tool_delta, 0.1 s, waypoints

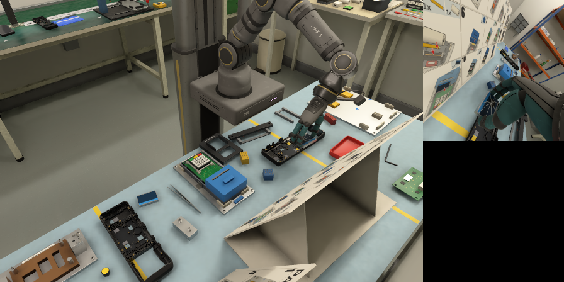R 258 549 658, 0 100 0, -83 0 -56, 48, tips 12 9 105, 18 69 105, 3 70 106. Base. Camera 637, -1 64 76, 100 2 0

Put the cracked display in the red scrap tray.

R532412500500500499485t501511499i500492499m500496500 B500500500
